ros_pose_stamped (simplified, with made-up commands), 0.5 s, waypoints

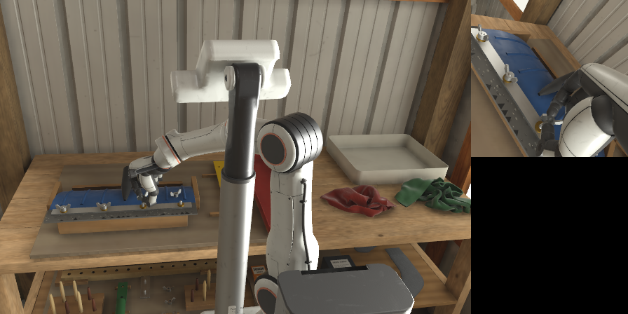R 534 333 112, 7 4 -100, 87 48 8, 3, tips 24 47 154, 26 81 157, 9 62 91, -14 59 81, -31 59 74. Base. Camera -583 269 861, 87 -18 -47, -17 -98 6
pose: {position: {x: 0.5338, y: 0.3329, z: 0.1121}, orientation: {x: 0.509, y: 0.860, z: 0.035, w: 0.019}}
gripper: {position: 0.0030}
thumb: {thumb_x: 0.0243, thumb_y: 0.0473, thumb_z: 0.1542}
index: {index_x: 0.0261, index_y: 0.0814, index_z: 0.1566}
middle: {middle_x: 0.0090, middle_y: 0.0618, middle_z: 0.0911}
ring: {ring_x: -0.0138, ring_y: 0.0586, ring_z: 0.0813}
little: {little_x: -0.0308, little_y: 0.0588, little_z: 0.0736}
base: {forward: 0.0000, left: 0.0000, turn_left: 0.000}

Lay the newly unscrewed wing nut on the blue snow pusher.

pose: {position: {x: 0.5988, y: 0.3415, z: 0.1004}, orientation: {x: 0.597, y: 0.802, z: 0.012, w: 0.004}}
gripper: {position: 0.0000}
thumb: {thumb_x: 0.0251, thumb_y: 0.0516, thumb_z: 0.1526}
index: {index_x: 0.0263, index_y: 0.0777, index_z: 0.1548}
middle: {middle_x: 0.0090, middle_y: 0.0639, middle_z: 0.0897}
ring: {ring_x: -0.0148, ring_y: 0.0605, ring_z: 0.0796}
little: {little_x: -0.0302, little_y: 0.0588, little_z: 0.0734}
base: {forward: 0.0000, left: 0.0004, turn_left: 0.000}
